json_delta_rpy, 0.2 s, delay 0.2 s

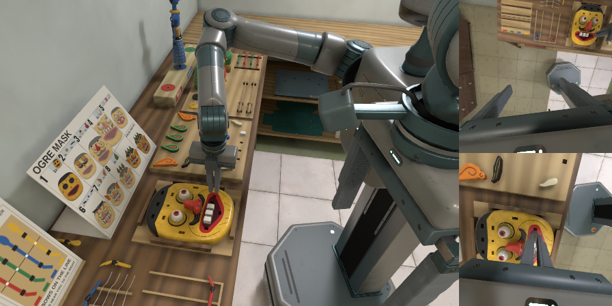R 531 -13 71, 1 0 -100, -97 26 -1, 7. L 376 435 469, 0 0 -100, 0 -100 0, 128. Base. Camera 563 605 795, -9 -73 -68, -99 11 2

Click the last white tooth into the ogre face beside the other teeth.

{"right": {"position": {"x": -16.4, "y": -41.7, "z": -0.2}, "rotation": {"roll": -0.2, "pitch": 0.1, "yaw": 0.1}, "grip": 0.15}, "left": {"position": {"x": 0.5, "y": 0.1, "z": -0.2}}}
